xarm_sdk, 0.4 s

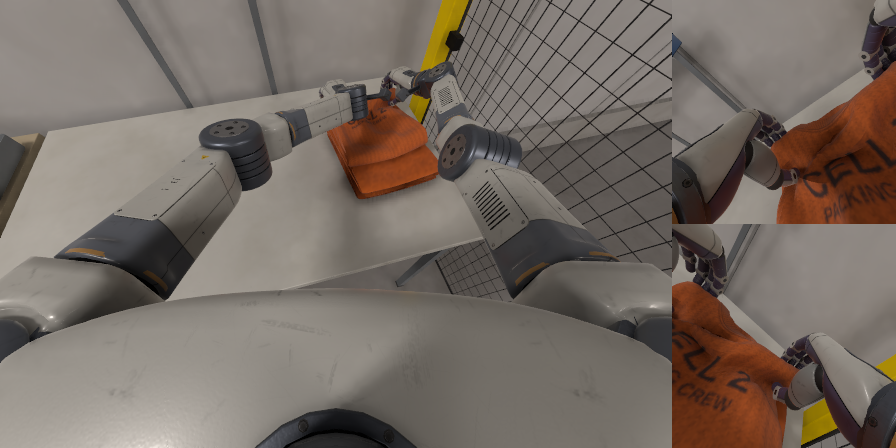R 852 -179 917, 36 19 -91, 80 44 41, 31, tips 16 28 123, 21 73 125, 4 76 125, -13 77 122, -28 79 109. L 797 -2 918, 39 12 -91, -87 -28 -41, 50, tips 15 -14 125, 21 -79 125, 4 -80 125, -12 -79 122, -28 -81 109. Base. Head 0 63. Camera 113 0 1408, 45 0 -89, 0 -100 0
right.set_servo_cartesian([852.4, -178.8, 917.3, 156.1, 0.3, 119.0])
right.set_gripper_position(278)
right.move_thumb(15.9, 27.9, 122.6)
right.move_index(20.8, 72.8, 124.6)
right.move_middle(3.8, 75.8, 124.6)
right.move_ring(-12.7, 76.9, 121.7)
right.move_little(-27.8, 78.7, 109.0)
left.set_servo_cartesian([797.3, -2.5, 917.9, -155.8, -0.1, -72.1])
left.set_gripper_position(446)
left.move_thumb(14.8, -13.9, 124.6)
left.move_index(20.6, -78.7, 125.2)
left.move_middle(3.9, -79.7, 125.4)
left.move_ring(-12.2, -79.1, 121.7)
left.move_little(-27.8, -80.8, 109.3)
base.move(0.0, 0.0, 0.0)
head.move(0.1, 63.1)

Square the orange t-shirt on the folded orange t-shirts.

right.set_servo_cartesian([853.1, -179.8, 936.9, 156.5, 0.1, 118.9])
right.set_gripper_position(206)
right.move_thumb(15.2, 28.9, 122.8)
right.move_index(20.8, 67.4, 125.0)
right.move_middle(3.8, 69.0, 124.8)
right.move_ring(-12.7, 67.1, 121.7)
right.move_little(-27.8, 69.3, 109.0)
left.set_servo_cartesian([795.7, -4.1, 937.0, -156.3, 0.1, -72.1])
left.set_gripper_position(369)
left.move_thumb(14.5, -14.4, 124.7)
left.move_index(20.6, -79.6, 125.1)
left.move_middle(3.9, -79.4, 125.2)
left.move_ring(-12.2, -80.2, 121.7)
left.move_little(-27.9, -82.2, 109.3)
base.move(0.0, 0.2, 0.0)
head.move(0.0, 62.9)
